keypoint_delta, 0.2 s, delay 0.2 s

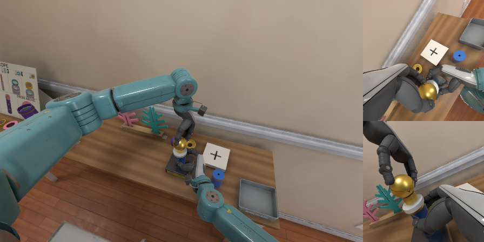R -2 556 347, -74 37 57, 61 0 79, 35, tips 17 23 124, 22 73 125, 5 73 125. L -2 463 355, -33 79 -51, -44 -61 -66, 41, tips 15 -19 124, 21 -76 126, 4 -76 125. Base. Camera 1422, 0 71 70, 100 0 0

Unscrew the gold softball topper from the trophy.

R500503500510500511492500488t501535487i498474492m500488496 L429500506676509494594491481t503479495i499517496m501508498 B500500500
